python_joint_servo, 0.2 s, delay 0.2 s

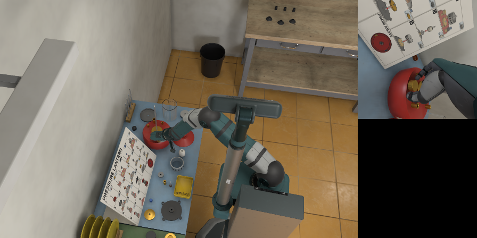R joints -64 63 91 -17 -36, 348 570 89, 41 1 -91, -4 100 0, 25, tips 15 19 124, 15 75 125, 7 43 74. Torso joints 785. Base. Camera -653 230 1763, 57 13 -81, 21 -98 0
arm.servo_j([-1.115, 1.098, 1.596, -0.303, -0.636])
arm.gripper.move(0.025)
arm.move_thumb(0.015, 0.019, 0.124)
arm.move_index(0.015, 0.075, 0.125)
arm.move_middle(0.007, 0.043, 0.074)
torso.move(0.785)
base.move(0.000, 0.000, 0.000)

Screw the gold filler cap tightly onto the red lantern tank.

arm.servo_j([-1.115, 1.098, 1.595, -0.303, -0.638])
arm.gripper.move(0.018)
arm.move_thumb(0.015, 0.023, 0.124)
arm.move_index(0.015, 0.070, 0.125)
